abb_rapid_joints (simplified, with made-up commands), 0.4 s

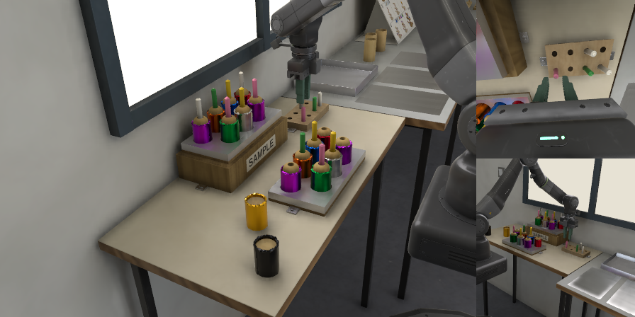R joints 19 46 77 0 57 -19, 563 -239 98, 0 0 -100, 0 -100 0, 27. Torso joints 424. Base. Camera 60 863 607, 48 -72 -50, -85 -52 -7
MoveAbsJ [18.8,46.1,76.7,0.2,57.1,-19.1], v10, fine, tool0;
g_MoveTo 26.8;
Set_torso [424.2];
Set_base [0.0,0.0,0.0];

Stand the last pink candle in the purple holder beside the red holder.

MoveAbsJ [18.9,48.4,77.6,0.2,53.9,-19.2], v50, fine, tool0;
Set_base [0.1,0.2,0.0];
